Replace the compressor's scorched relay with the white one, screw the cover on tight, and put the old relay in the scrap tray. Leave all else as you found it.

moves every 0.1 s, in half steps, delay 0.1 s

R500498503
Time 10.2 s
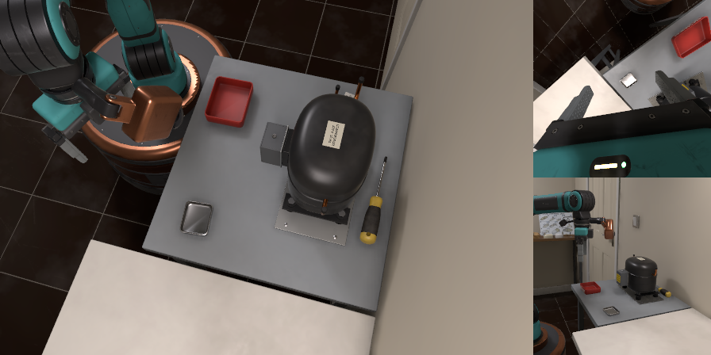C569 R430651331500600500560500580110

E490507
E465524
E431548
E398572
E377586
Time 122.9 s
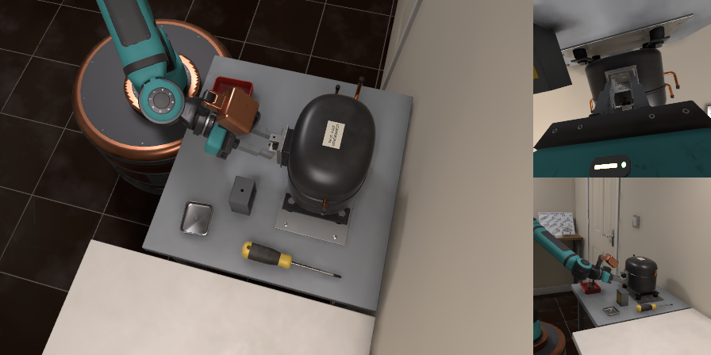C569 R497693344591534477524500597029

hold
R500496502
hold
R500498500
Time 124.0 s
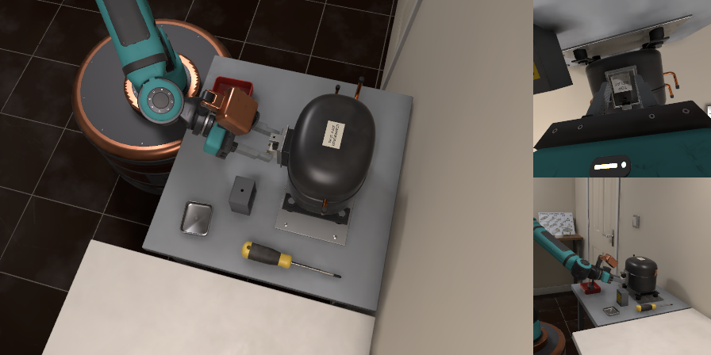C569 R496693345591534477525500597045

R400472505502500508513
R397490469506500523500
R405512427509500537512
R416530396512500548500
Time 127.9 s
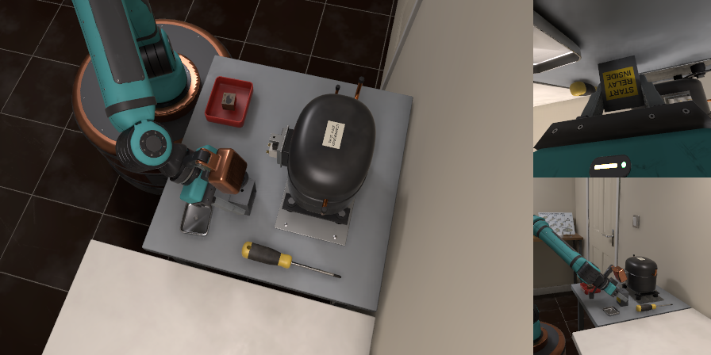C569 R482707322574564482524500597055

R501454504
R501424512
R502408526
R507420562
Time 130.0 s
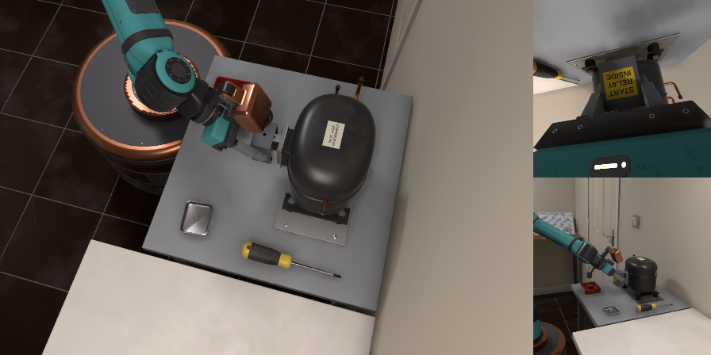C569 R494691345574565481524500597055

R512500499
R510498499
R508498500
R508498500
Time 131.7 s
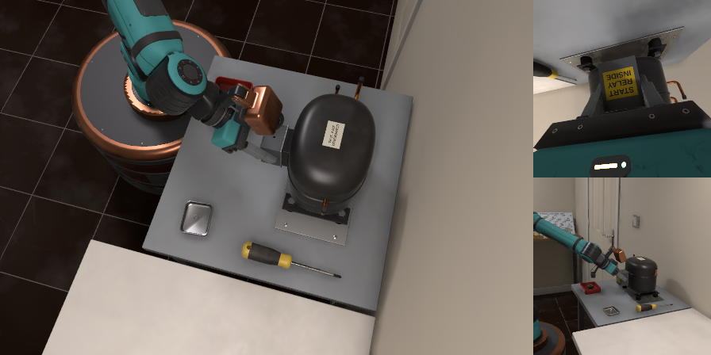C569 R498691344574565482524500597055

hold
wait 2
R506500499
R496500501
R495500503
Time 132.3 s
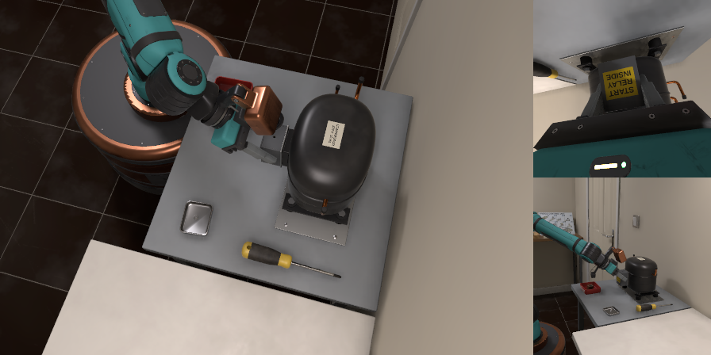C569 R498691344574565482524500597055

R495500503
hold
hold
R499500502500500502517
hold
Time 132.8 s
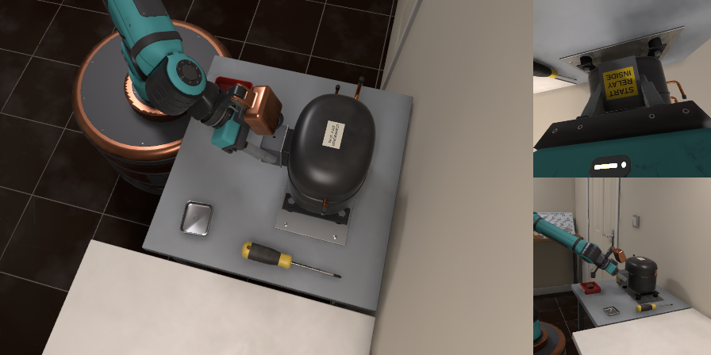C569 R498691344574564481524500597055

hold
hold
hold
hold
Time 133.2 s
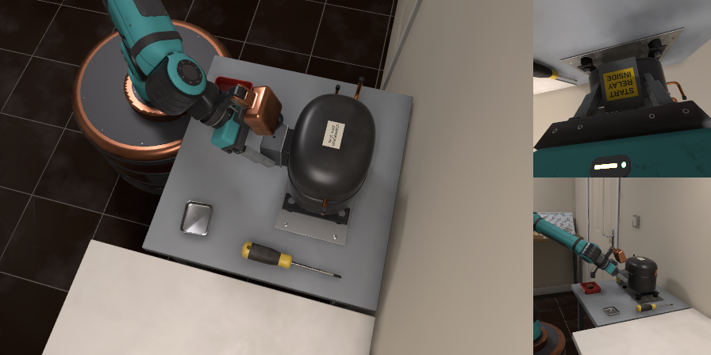C569 R498691344574565482524500597072

hold
R483482506
R464464511
R433438519
R412426518
R399448493501500510500
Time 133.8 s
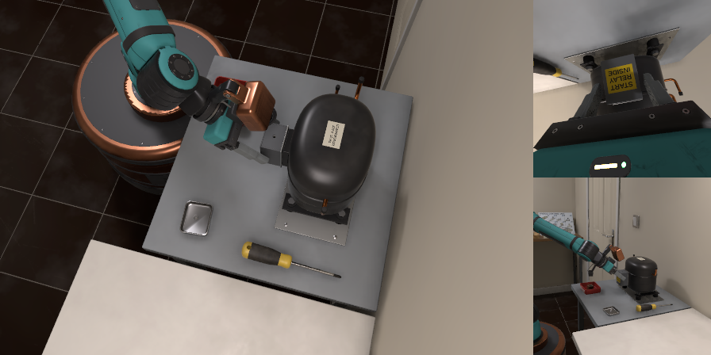C569 R492686345574565482524500597072

R399484462506500523495
R404530423509500537500
R408558399511500545495
R412574388512500547500
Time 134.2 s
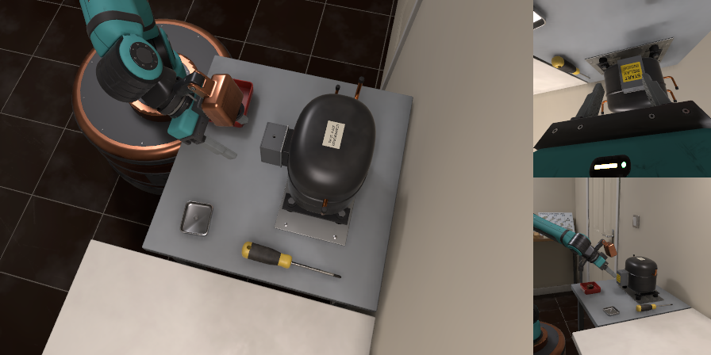C569 R476683339566574484524500597062

R413578384512500548495
R416578387512500548500
R420574394511500545495
R439568420507500535500
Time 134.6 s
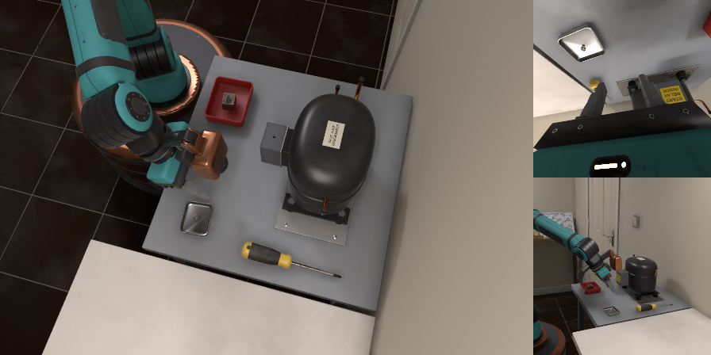C569 R463696321545589489524500597052

R459560450504502524495
R482540478
R492522494501500506495
R498506499500500502500
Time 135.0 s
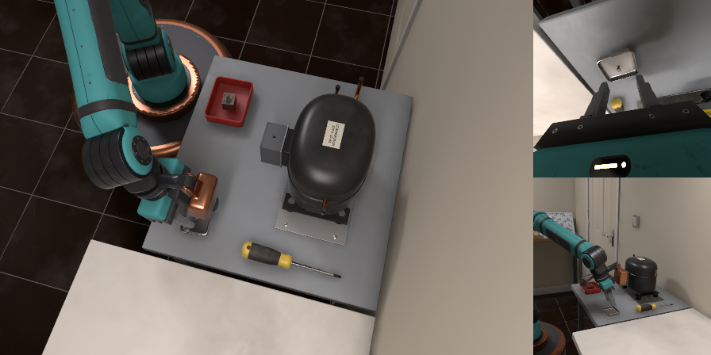C569 R456705313533594491525500597042

R500500500500500500495
R500498502
R500498502500500500495
hold
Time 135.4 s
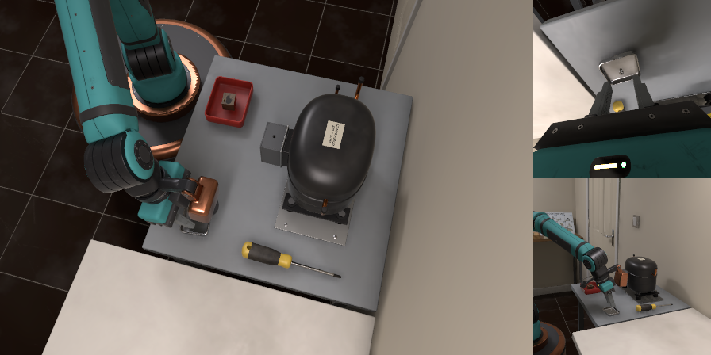C569 R456705312533594492525500597032

R499498502500500500495
hold
R501498504498500500495
hold
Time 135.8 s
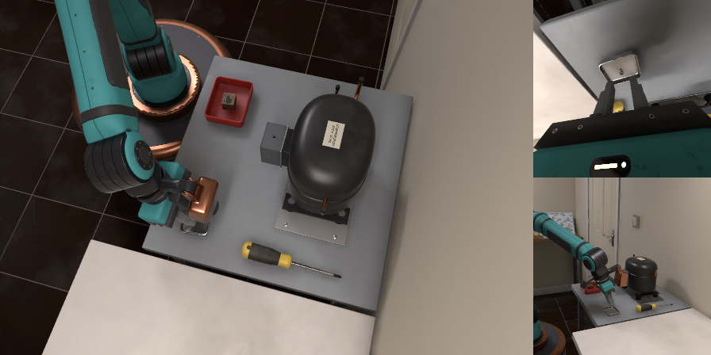C569 R456705312533594492525500597028

R500496502
R499504502
R499518502
R501530504
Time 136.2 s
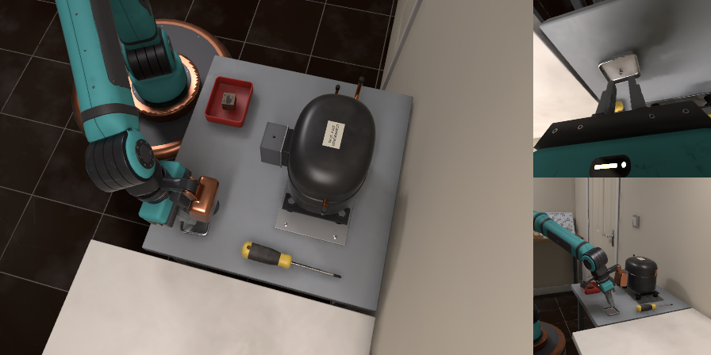C569 R456705312533594491524500597023

R501534504500500500497
R501526504
hold
hold
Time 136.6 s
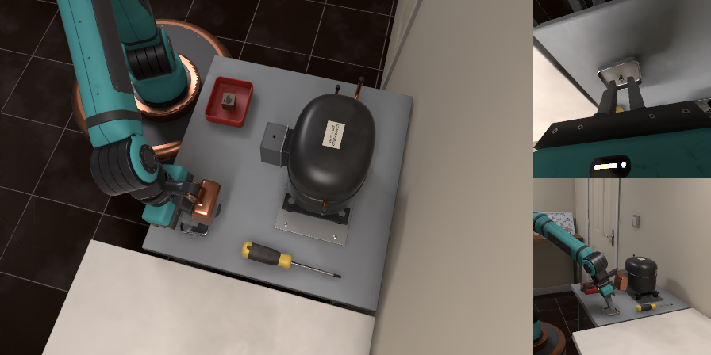C569 R456711313533594491524500597020

hold
hold
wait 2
R500498502500500500495
hold
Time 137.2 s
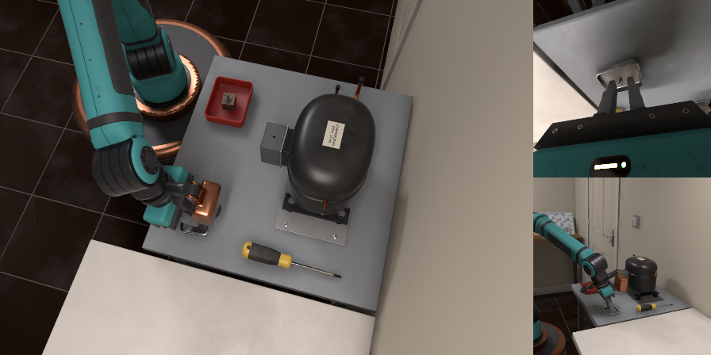C569 R456711313533594491524500597020

hold
R499498502500500498495
R499496502
R499496502500500500497
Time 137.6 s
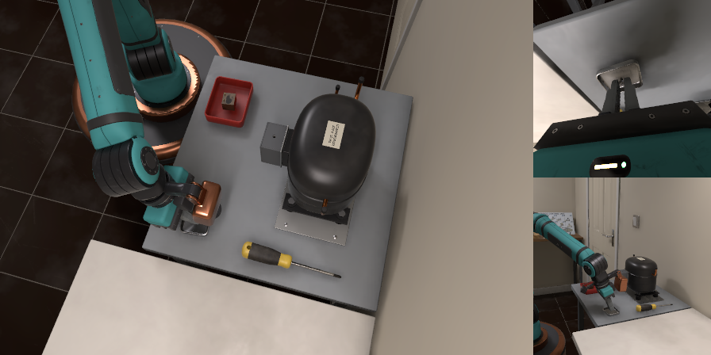C569 R456712313533594492524500597009

hold
hold
hold
hold
R500474502
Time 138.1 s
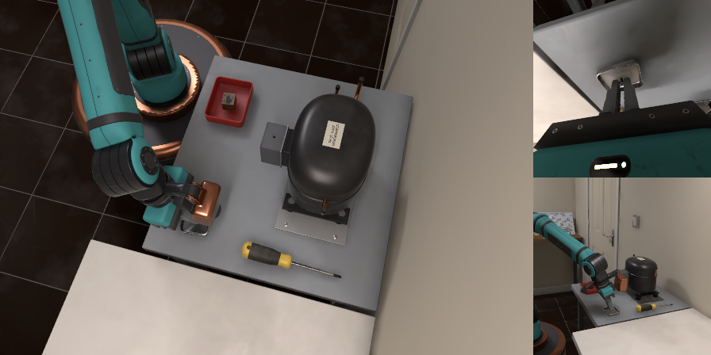C569 R456711313533594492524500597008

R501448504
R514412513
R530392528
R555382546
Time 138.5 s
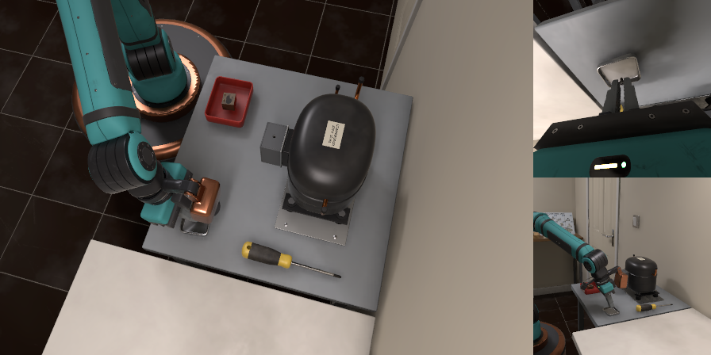C569 R457703313533594492524500597008

R575384561
R593394575
R601400582500500498500
R609418588
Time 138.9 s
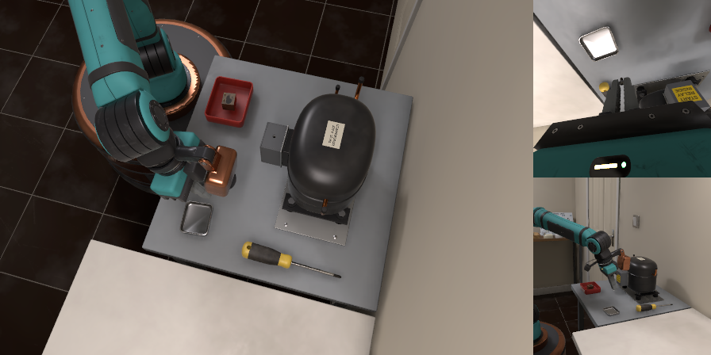C569 R469686323532594491525500597008

R614430593
R617450594
R612466589
R586490571501498498500
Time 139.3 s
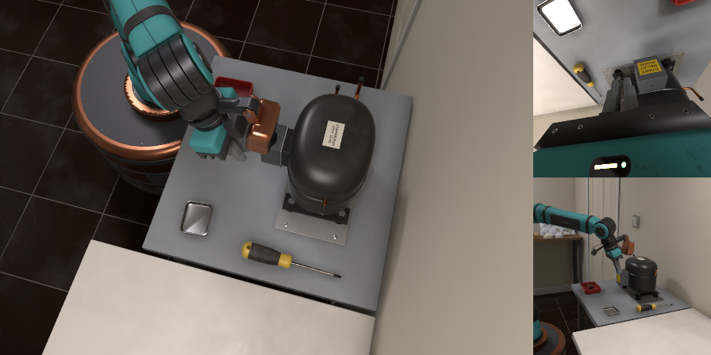C569 R485676335533594491525501597008

R558512549
R529518526
hold
hold
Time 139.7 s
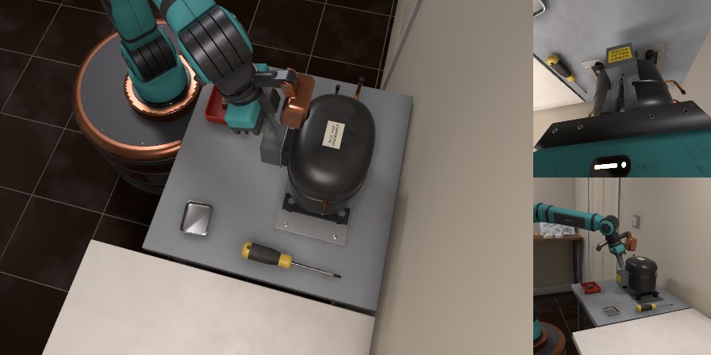C569 R497676344533594492524500597008

hold
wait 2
R500504502
R500508502500502500500
R500512502
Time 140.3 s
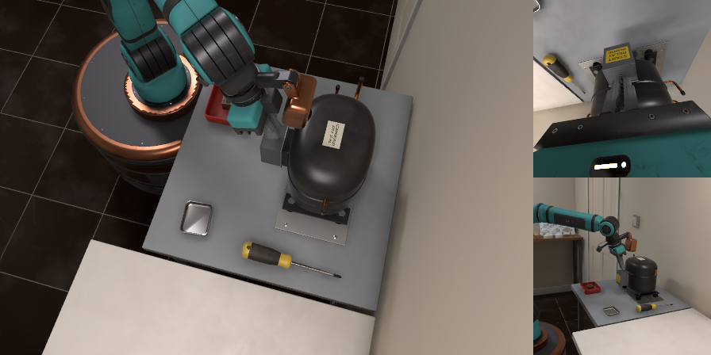C569 R497677344534594492524500597008

R500510502
R499510502
R499508502
R498506500
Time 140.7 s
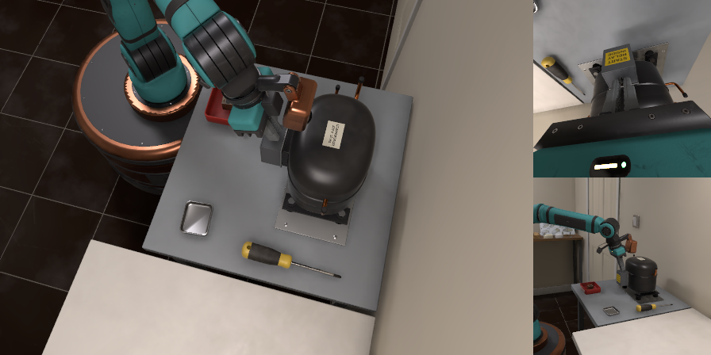C569 R497679344533594492525500597008

hold
hold
hold
hold
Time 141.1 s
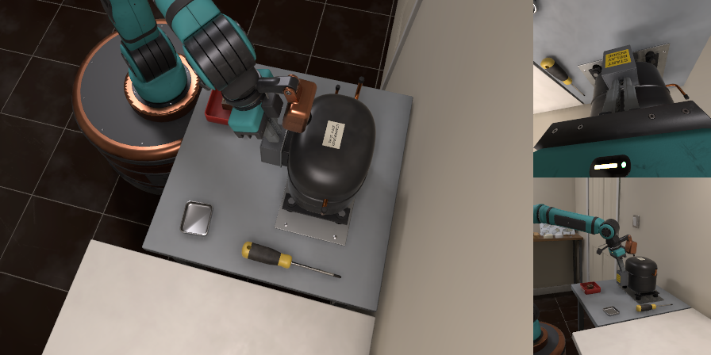C569 R497680344533594492525500597008

R500498502500500500511
hold
hold
hold
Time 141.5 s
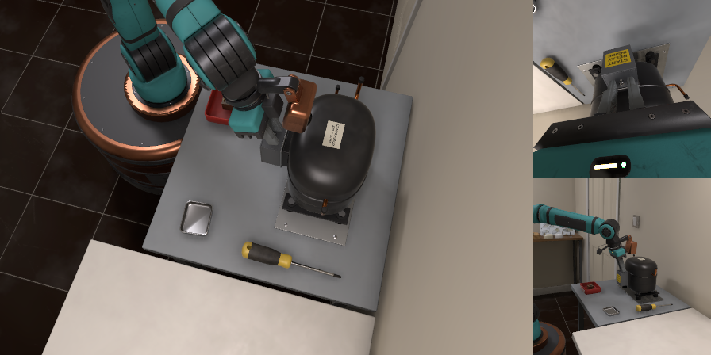C569 R497680344533594492525500597019

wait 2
R499474502
R496450501
R491426498499500502500
R482420492501500504506
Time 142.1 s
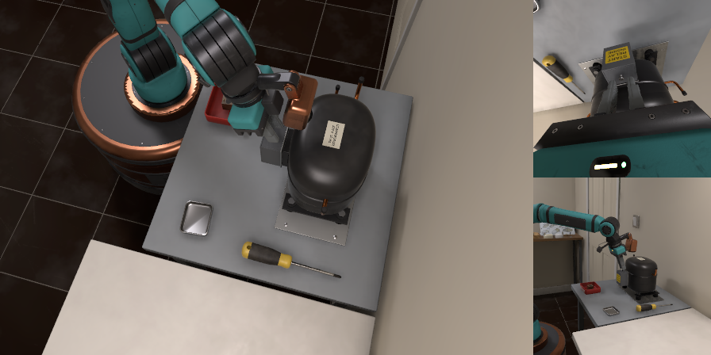C569 R497676344533594492525500597019

R449424472502500508500
R412434448503500514509
R384448425505500519500
R377464408506502523507
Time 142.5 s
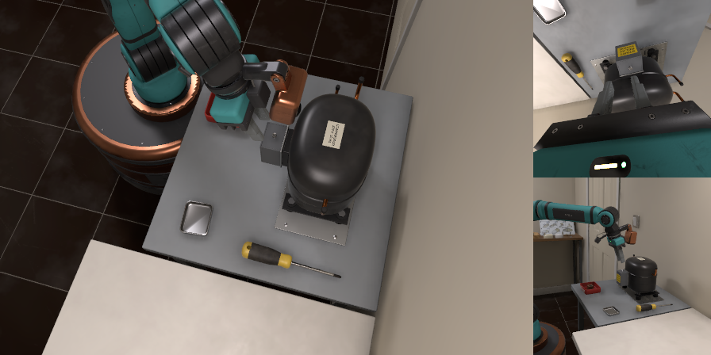C569 R486663337528596493525500597032

R404500390507502527500
R440540379507502527504
R484578378507502525500
R519604385504502524504
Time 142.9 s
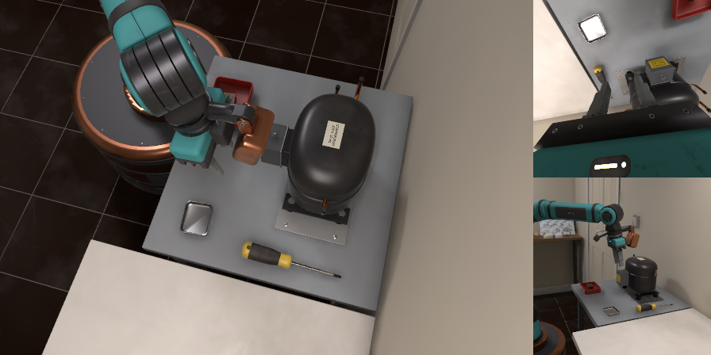C569 R474665322516599496525499597043

R542616396503500520500
R555618404503500518503
R556616410502500516500
R555612419504502514500
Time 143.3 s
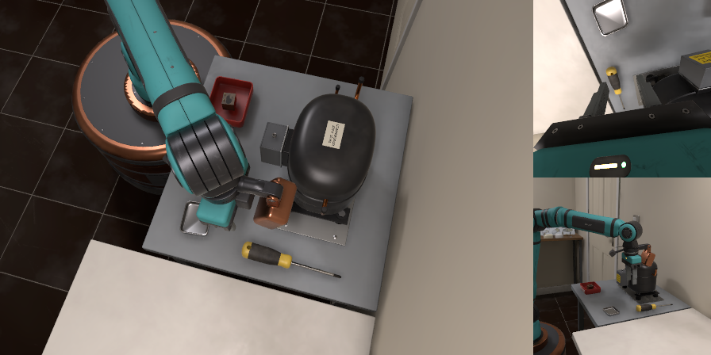C569 R480683305505600499526500597050

R540598441
R524580466
R509550487
hold
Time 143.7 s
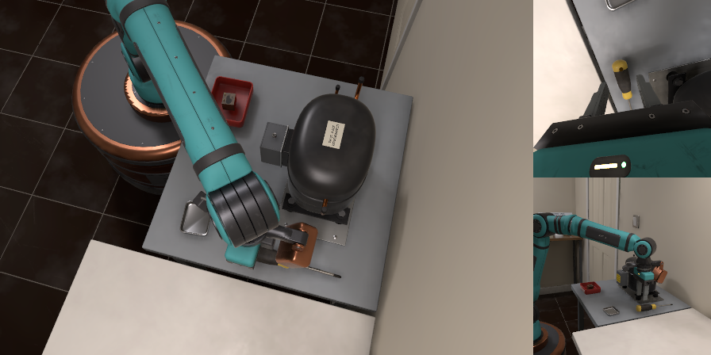C569 R487699295500600501527499596050

hold
hold
hold
R501514502498496501500
R501532502499492502500
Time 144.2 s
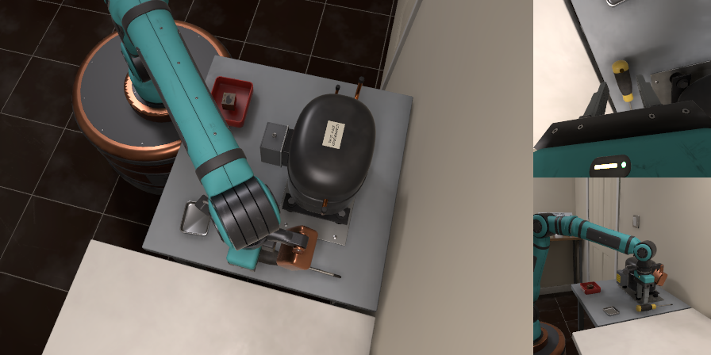C569 R487701295500600500527499596050

R501550502
R501558502
R500558502500498500500
R500550502
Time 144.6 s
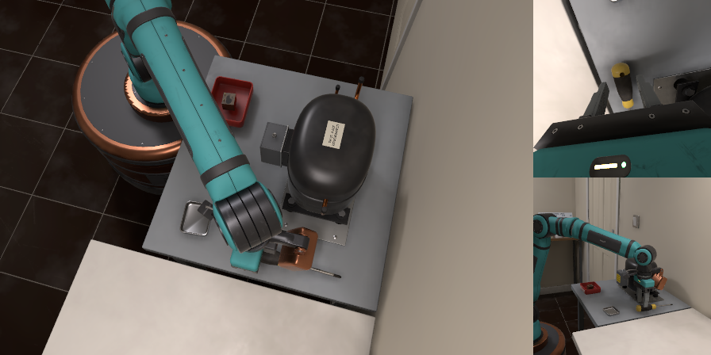C569 R487707295499600500524500597050

R499532502
R499516502
hold
hold
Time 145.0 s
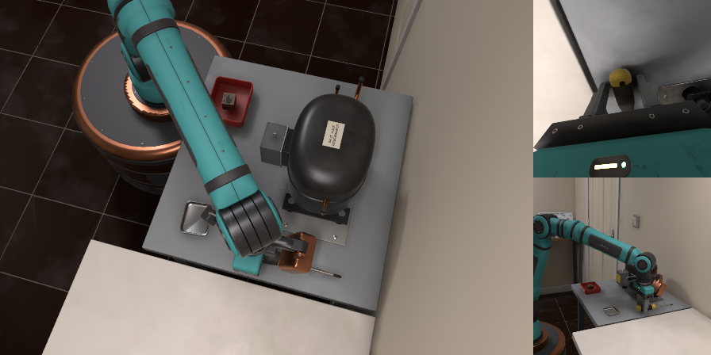C569 R487714295499600500523500597050

hold
R500496502500500500460
R500496502500500500460
R500496502500500500460
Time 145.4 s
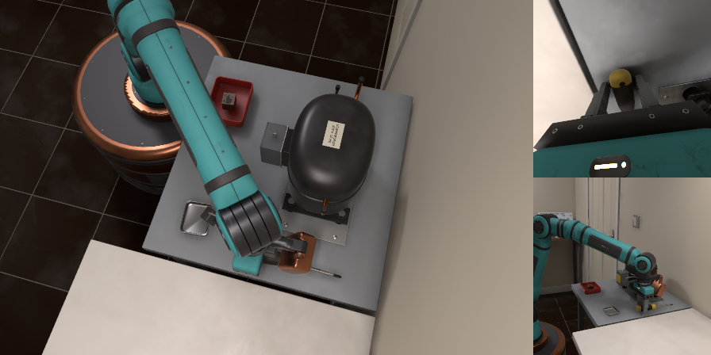C569 R487714294499600500523500597033

R499496502498500500490
R499496504498500500490
R499496504500500500490
hold
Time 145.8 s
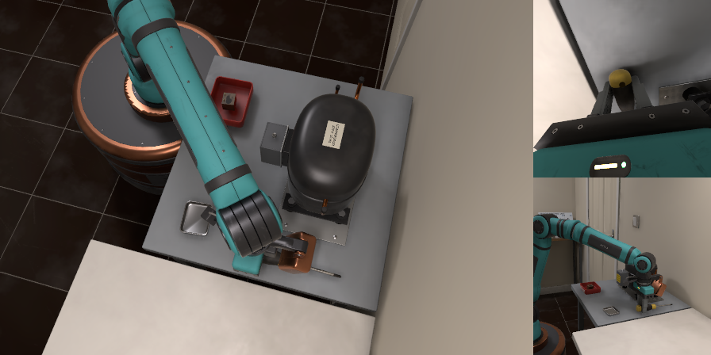C569 R487714295499600500523500597033

hold
hold
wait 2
R500472502
R500446502
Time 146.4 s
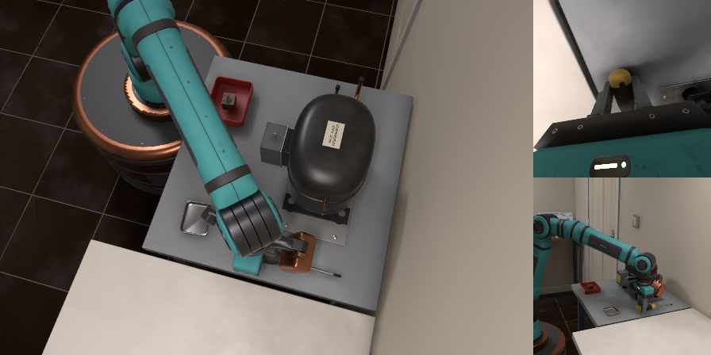C569 R487714295499600500523500597033

R500418502
R497404503498498500500
R478398509499494504500
R450396516501488512500
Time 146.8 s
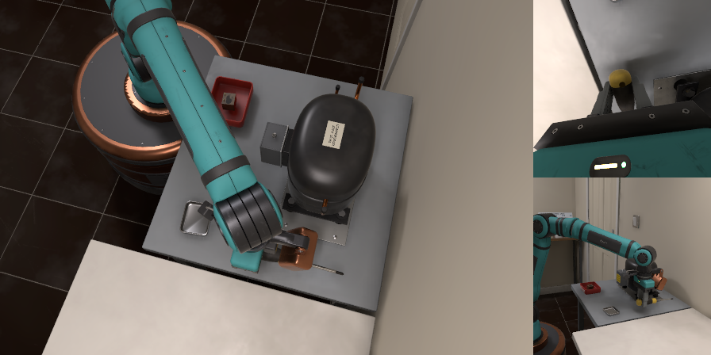C569 R487705295499600500523500597033

R412396528504478528500
R381398535506464548500
R362404537503446573500
R357406534497432591500
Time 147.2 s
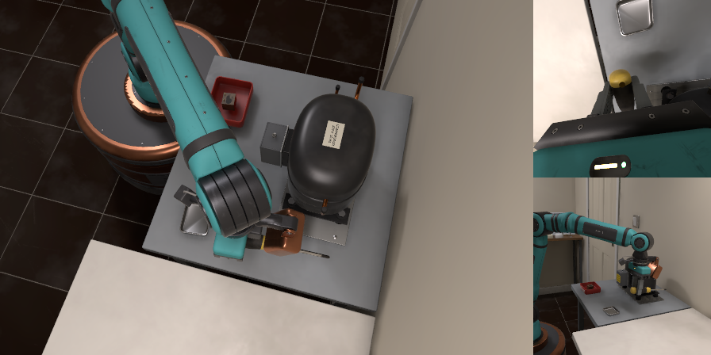C569 R473687298484599500509501600033

R365410529487422605500
R377412522474418609500
R390412517460416607500
R402414514450416602500
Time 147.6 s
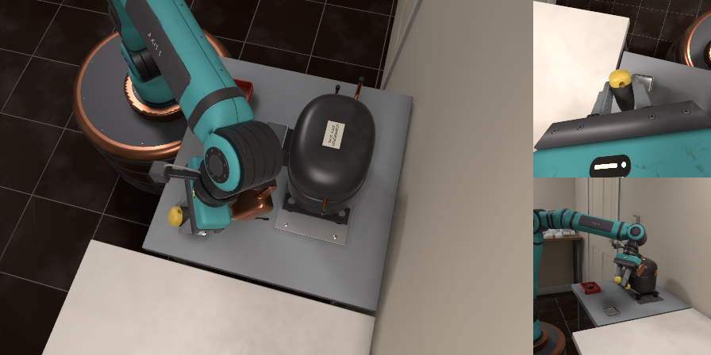C569 R452674302439576477467502594033

R420422510440418592500
R440432510435420583500
R471470506438430566500
R503516503446440551500
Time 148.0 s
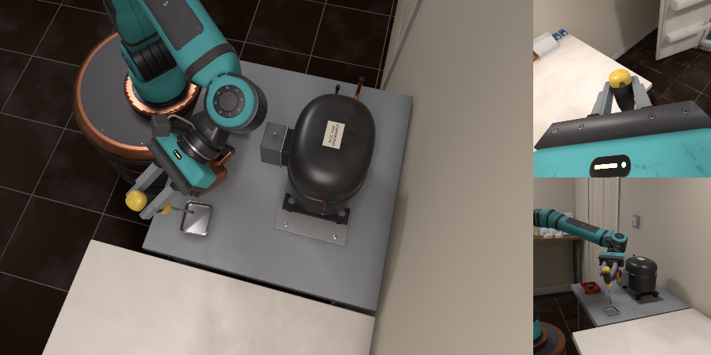C569 R439663303430533436433502574033

R521554502463458534500
R522566503479474519500
R513550505
hold
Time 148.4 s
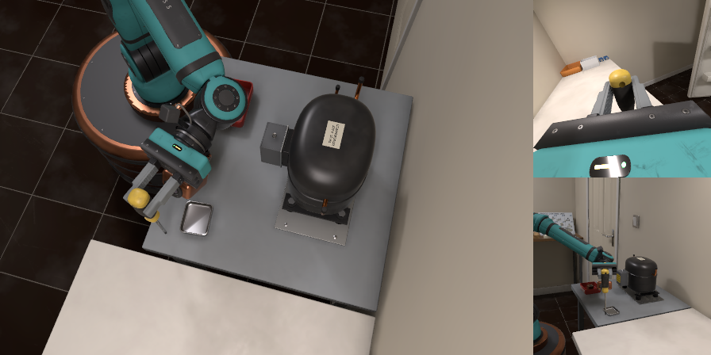C569 R441668303447499415415500553033

hold
hold
hold
R507506515500502500506
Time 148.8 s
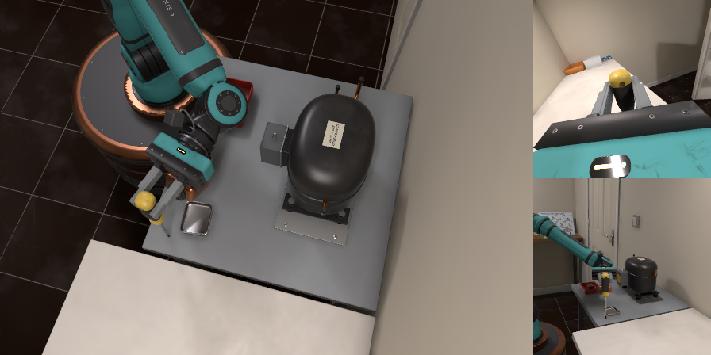C569 R441671304448498414414500552033

R514514527502502499500
R524520544503502498500
R531526554509500495506
R537538564520500490500
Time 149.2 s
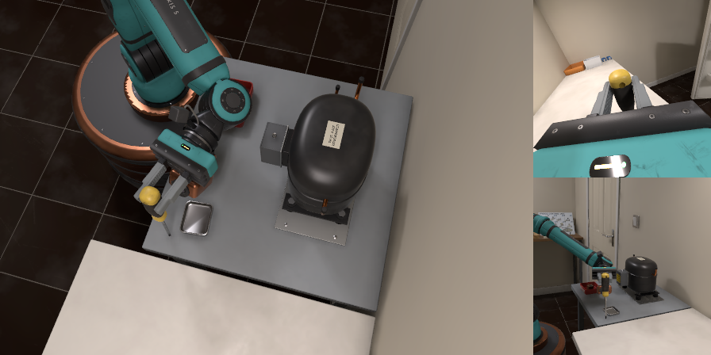C569 R443671307448498415415501552034

R540546569532500483506
R538554566551500471500
R535546561565500460500
R526538550577500453500
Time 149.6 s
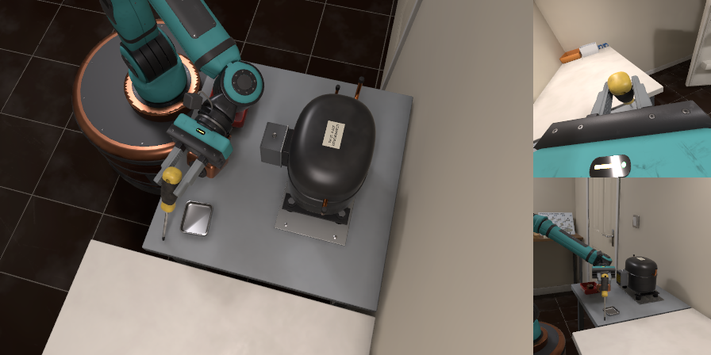C569 R449678317448513416415500552033

R524530539582500449506
R519522531580500448500
R519512526577500450500
R513488518555498463500
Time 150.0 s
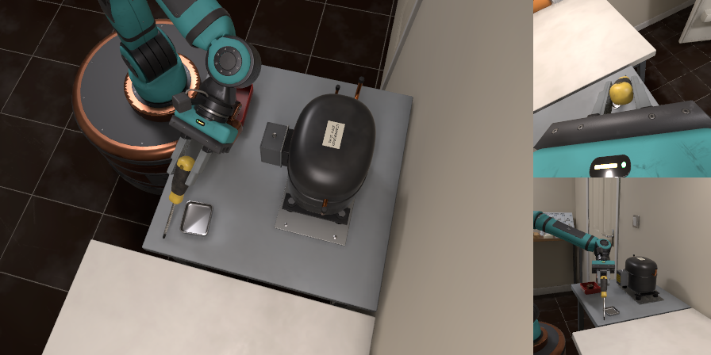C569 R453685324458563435415499553032

R509466511533498477500
R503464505
hold
hold
